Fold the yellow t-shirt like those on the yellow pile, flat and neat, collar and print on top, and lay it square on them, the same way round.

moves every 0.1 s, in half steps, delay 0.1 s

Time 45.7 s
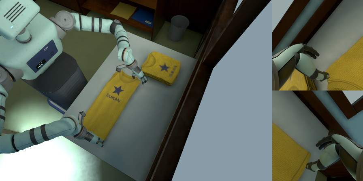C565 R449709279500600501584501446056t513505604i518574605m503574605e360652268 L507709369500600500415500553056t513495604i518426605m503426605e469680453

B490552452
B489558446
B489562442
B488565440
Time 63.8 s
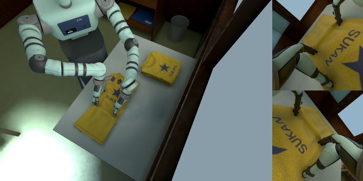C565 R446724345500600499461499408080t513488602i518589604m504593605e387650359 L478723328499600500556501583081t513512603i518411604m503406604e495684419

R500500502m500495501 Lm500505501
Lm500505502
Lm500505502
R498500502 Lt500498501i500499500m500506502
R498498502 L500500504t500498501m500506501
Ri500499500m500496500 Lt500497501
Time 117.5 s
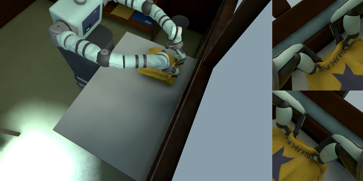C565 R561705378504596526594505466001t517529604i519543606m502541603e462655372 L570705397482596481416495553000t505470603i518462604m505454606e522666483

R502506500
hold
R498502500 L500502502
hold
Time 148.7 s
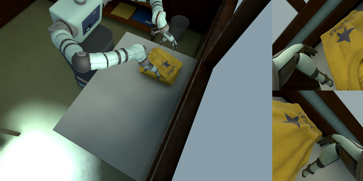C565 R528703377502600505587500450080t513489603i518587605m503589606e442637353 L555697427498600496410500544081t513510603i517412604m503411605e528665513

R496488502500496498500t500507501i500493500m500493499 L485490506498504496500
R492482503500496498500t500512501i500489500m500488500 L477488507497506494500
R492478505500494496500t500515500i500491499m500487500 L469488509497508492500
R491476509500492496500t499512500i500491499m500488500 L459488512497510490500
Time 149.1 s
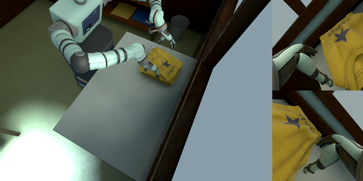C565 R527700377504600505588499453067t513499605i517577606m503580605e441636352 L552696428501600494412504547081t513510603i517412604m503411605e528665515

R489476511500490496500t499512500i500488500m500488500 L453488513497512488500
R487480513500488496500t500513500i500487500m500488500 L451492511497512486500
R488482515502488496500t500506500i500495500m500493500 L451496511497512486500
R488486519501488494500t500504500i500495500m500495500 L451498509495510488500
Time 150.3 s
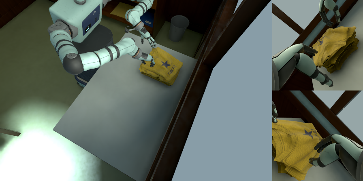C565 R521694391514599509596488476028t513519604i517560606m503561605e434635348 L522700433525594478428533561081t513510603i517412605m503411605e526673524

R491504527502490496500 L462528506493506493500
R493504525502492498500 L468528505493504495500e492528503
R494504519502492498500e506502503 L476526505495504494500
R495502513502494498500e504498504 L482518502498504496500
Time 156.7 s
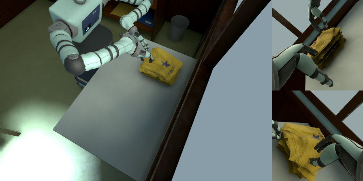C565 R520696398516598512598485486029t513519605i517560606m503561606e435636349 L514709434531591471434542562081t513510603i517412605m503411605e523684525

R503502514 L506498495
R504504516498500498500 L506498495
R504506516498500498500 L506498495
R504506516498500498500 L505500493
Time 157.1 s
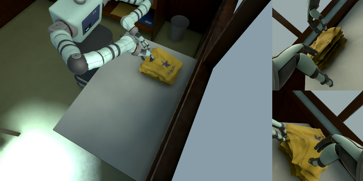C565 R521697401517598510598484486029t513519605i517560606m503561606e438637350 L515709432531591471434542562081t513510603i517412605m503411605e523683525

R501506514498500498500 L505500493
R501506512498500498500 L506502495
R501508512 L504502496
R501508510498500498500 L502504498
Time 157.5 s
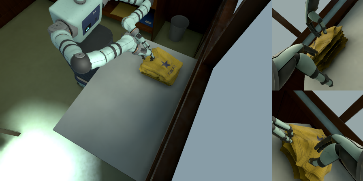C565 R522699404518598508598483486029t513519605i517560606m503561606e441638352 L517710431531591471434542562081t513510603i517412605m503411605e523683525

R501510510 L502506500
R501512510 L500508500
R501512508 L502506498
R500512504 L502506498
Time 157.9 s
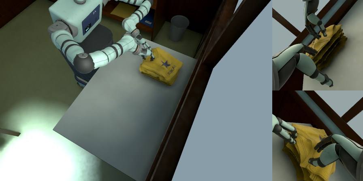C565 R523702406519598508597482486029t513519605i517560606m503561606e443640353 L518712431531591471434542562081t513510603i517412605m503411605e523684525

R498512502 L500506498502502500500
R498508502 L500504500m500499500
R498506500 L500504500
R500504500 L500504500m501501501
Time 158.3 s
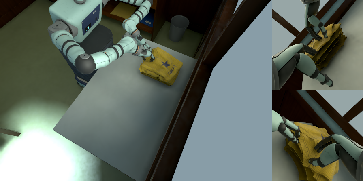C565 R523705406519598508597482486029t513519605i517560606m503561606e444642353 L518713430531590471435543563081t513510603i517412605m503409605e523685525

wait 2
Rt500499500 Lm501503501
Lm501504501
R498498500
R498500500 Lm500504501
R498502498 Lm500505502
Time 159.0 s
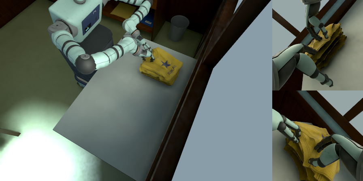C565 R523706406519598508597482486029t513518605i517560606m503561606e444643353 L518713430532590471435543562081t513510603i517412605m504408605e523685525

R498504498
Rt499499500
R498502498 Lm500505501
R498502496 L500504498m500506501
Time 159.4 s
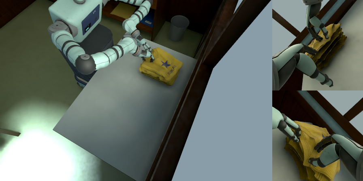C565 R523706406519598508597482486028t513519604i517560606m503561606e444643353 L518713430532590471435543562081t513510603i517412605m503409605e523685525

R497502494
R495502492t498497501
R495502490 Lm501506501
R495502490
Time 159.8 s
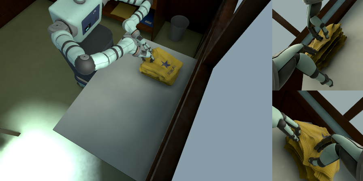C565 R522706405519598508597482486027t515520604i517560606m503561606e444643353 L518713430532590470435543562081t513510603i517412605m503409605e523685525

R495502490t496495500
R495502490t495495500 Lm500507502
R497502492t495494500
R497502494
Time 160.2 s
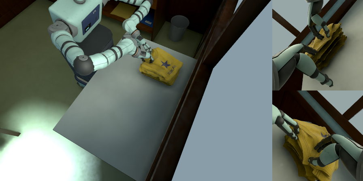C565 R522706404519598508597482486028t515520604i517560606m503561606e442643352 L518713430532590470435543562081t513510603i517412605m504409605e523685525

R497502494t494495501 Lm500507501
hold
Rt494495500 Lm500508501
hold
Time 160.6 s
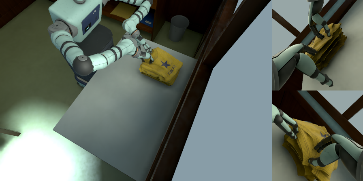C565 R522706403519598508597482486029t514518605i517560606m503561606e442643351 L518713430532590470435543562081t513510603i517412605m504410605e523685525

hold
R498502496t494495500
R497502494
R495502492
R495502490
R495502490 Lm500508502
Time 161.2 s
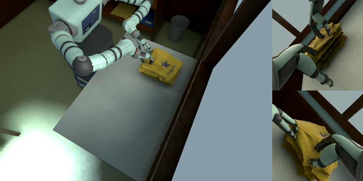C565 R521706403519598508597482486030t512518604i517560606m503561606e441643351 L518713430532590470435543562081t513510603i517412605m504410605e523685525

R495502490
R495502490t496496500
R495502490
Lm499509502
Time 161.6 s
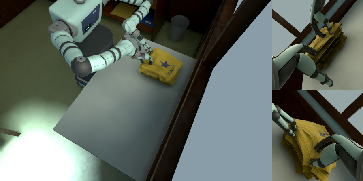C565 R521706401519598508597482486030t512517604i517560606m503561606e440643350 L518713430532590470435543562081t513510603i517412605m504410605e523685525

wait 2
Rt496497501
Lm500509501
hold
R500500498t497497500 L500502500502498504500
R500498498 L498500502
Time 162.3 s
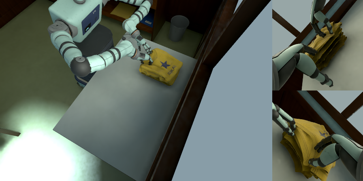C565 R520706401519598508597482486030t512518605i517560606m503561606e439643350 L518713430532590470435543562081t513510603i517412605m503410605e523685525

R498492498500498500500 L498498502
R498488498 L494494505502498504500
R498482500500496500500t499500500 L487490511
R498482500t502502500 L485490514500500502500
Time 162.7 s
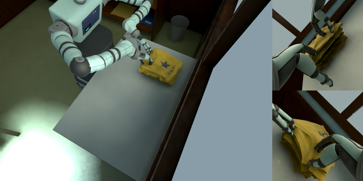C565 R520705400518598508598483487032t510515605i517560606m503561606e439642350 L518713431531591472434542562081t513510603i517412605m504414606e523685525

R498488500t503503500 L489492509m500496500
Lm500493499
Lm500493499
R498498500
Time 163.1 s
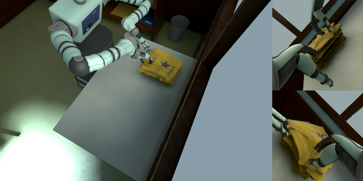C565 R520703400518598508598483488030t512517605i517560606m503561606e438641349 L516712433530591472433541562081t513510603i517412605m503414606e523685526

hold
hold
Re505482508
Re510458519
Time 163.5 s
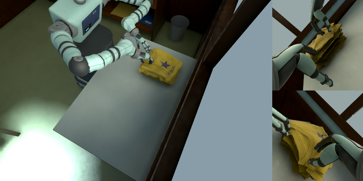C565 R520703400518598509598483488030t512518605i517560606m503561606e438641349 L516712432530591472433541562081t513510603i517412605m503411605e523685526

R498498502e510450523
Re513448529
R498496500500498500500t500498500i500503500m500502500e511452529 L498496502500502500500t500492501i500504501m500504500
R498486498498490500500t500495500i500506500m500505500e498466514 L499488508500506500500t500486501i500510501m500509500
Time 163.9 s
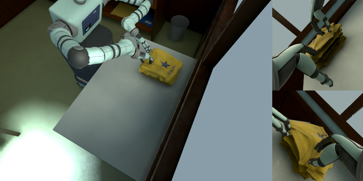C565 R520703400518598509598483489030t512518605i517560606m503561606e440630354 L516712432530591472434541562081t513510603i517412605m503411605e523685526

R496480496496484500500e492480505 L500482516498508500500t500485501i500511500m500511500e507474525
R495480494496482502500 L502480520498510498500t500488500i501508499m500511500e506468534
R497474492496480500500 L506476521498512498500t500495500i501508499m500512500
R495480490496480500500 L510478523500514498500t500496500i500504500m500505500
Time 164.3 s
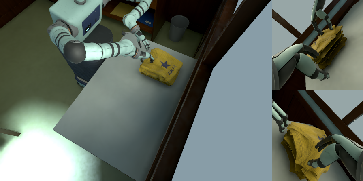C565 R520699399517598508599483501039t512513605i517566606m503565606e438624356 L517708436529591469438542566056t513493605i518425605m503424605e524680531

R493482491498480502500 L516478522500516498500i500504500m500505500
R495486488498480502500 L526478521498516500500t500493500m500500499
R495490488496480500500 L532478521498518500500t499500500i500501500m500501500
R493494489496476500500 L534482520500518500500t500501500m500501500
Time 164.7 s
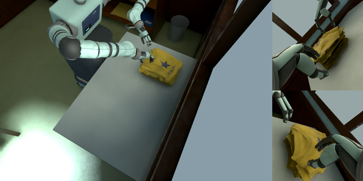C565 R519696397515599509597484517040t512513605i517566606m503566606e435619357 L522704440525590465447543573047t513489605i518430605m503429605e522670542

R491498491496472500500 L534484518498518500500
R495494487496472498500e529436579 L534488516498518498500
R494492483496472498500e522458558 L534494516498516498500
R488496483496472500500e510490519 L532496515498514500500
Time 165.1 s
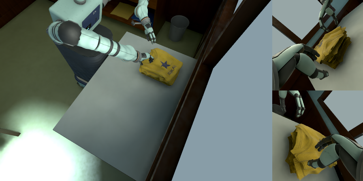C565 R519695393514599508592484537040t512513605i517566606m503566606e437609366 L530701444521590461458544579048t513491605i518430605m503430605e518661552

R488502483496472502500e506508497 L527498511498512500500
R490500483496476500500 L523500506498510500500
R491498487498482500500 L517500504498508500500
R493496491498486500500 L513498505500506498500
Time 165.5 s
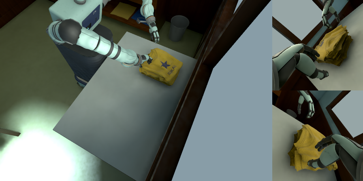C565 R517696390512599508583486554040t512513605i517566606m503566606e438608367 L536702446517589458464545582048t513491605i518430605m503430605e516657556

R496496496498490500500 L509498505500504498500
hold
R498498498
hold
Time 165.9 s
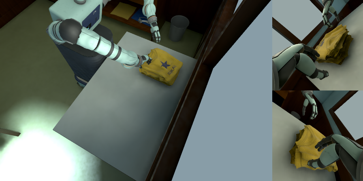C565 R516696389511599508579486559040t512513605i517566606m503566606e438608368 L538702447517589457467546582048t513491605i518430605m503430605e516656556

hold
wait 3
L496498498
hold
hold
